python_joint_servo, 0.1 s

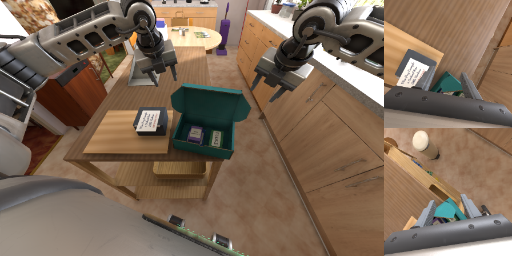R joints 91 27 -79 93 -105 90 87, 524 -79 1059, 33 6 -94, -36 -92 -18, 60. L joints 84 56 -70 108 -106 94 85, 490 258 1058, 34 4 -94, 55 -82 17, 60. Torso joints 438. Base. Head 19 50. Camera 113 25 1306, 60 21 -77, 33 -95 0
right.servo_j([1.587, 0.478, -1.383, 1.629, -1.825, 1.571, 1.527])
right.gripper.move(0.060)
left.servo_j([1.464, 0.973, -1.226, 1.893, -1.848, 1.641, 1.486])
left.gripper.move(0.060)
torso.move(0.438)
base.move(0.000, 0.000, 0.000)
head.move(0.332, 0.880)

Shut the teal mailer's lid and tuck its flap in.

right.servo_j([1.569, 0.341, -1.327, 1.265, -1.625, 1.644, 1.487])
left.servo_j([1.471, 0.834, -1.196, 1.562, -1.642, 1.725, 1.490])
head.move(0.333, 0.880)
